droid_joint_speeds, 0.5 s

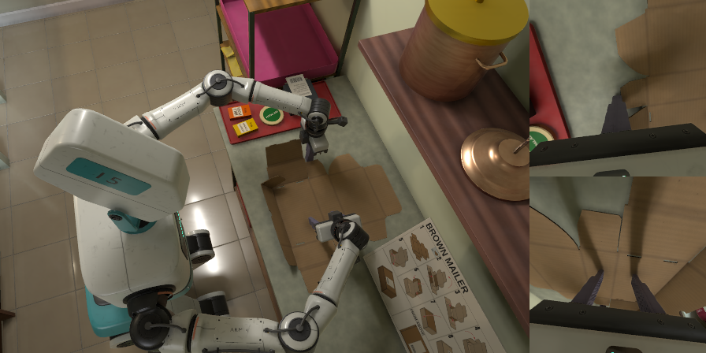R joints 92 24 -105 68 -55 57 -57, 569 -21 19, 1 54 -84, -100 1 0, 66. L joints 95 24 -105 55 -77 81 -150, 606 206 17, 0 -3 -100, 0 -100 3, 0. Torso joints 203. Base. Camera 229 -395 1215, 15 43 -89, 96 -29 2

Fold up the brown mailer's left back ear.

[0.00, 0.00, 0.00, 0.00, 0.00, 0.01, 0.00, 0.49, -0.06, 0.23, 0.22, -0.02, 0.41, -0.08, -0.30, 1.00, -0.003, 0.000, 0.000, 0.000]
